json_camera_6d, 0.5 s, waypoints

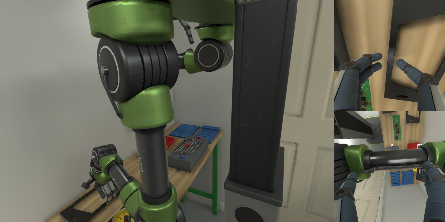R 37 -295 769, 8 95 30, -84 -10 53, 126, tips 0 -75 146, 12 74 147, -12 74 147. L -265 377 790, 14 95 27, -82 -4 57, 28, tips 0 23 146, 12 -22 146, -12 -22 147. Base. Camera 1471, -7 -95 -31
{"right": {"position": [0.037, -0.295, 0.769], "rotation": [-0.532, 0.297, -0.793, -0.843, -0.102, 0.528], "gripper": 0.126, "thumb": [0.000, -0.075, 0.146], "index": [0.012, 0.074, 0.147], "middle": [-0.012, 0.074, 0.147]}, "left": {"position": [-0.265, 0.377, 0.790], "rotation": [-0.557, 0.298, -0.776, -0.820, -0.044, 0.571], "gripper": 0.028, "thumb": [0.000, 0.023, 0.146], "index": [0.012, -0.022, 0.146], "middle": [-0.012, -0.022, 0.147]}, "base": [0.000, 0.000, 0.000]}

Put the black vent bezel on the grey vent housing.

{"right": {"position": [0.036, -0.295, 0.769], "rotation": [-0.532, 0.298, -0.793, -0.843, -0.102, 0.528], "gripper": 0.126, "thumb": [0.000, -0.075, 0.146], "index": [0.012, 0.074, 0.147], "middle": [-0.012, 0.074, 0.147]}, "left": {"position": [-0.264, 0.399, 0.800], "rotation": [-0.557, 0.298, -0.776, -0.820, -0.044, 0.571], "gripper": 0.029, "thumb": [0.000, 0.024, 0.145], "index": [0.012, -0.022, 0.146], "middle": [-0.012, -0.022, 0.147]}, "base": [0.000, 0.000, 0.000]}
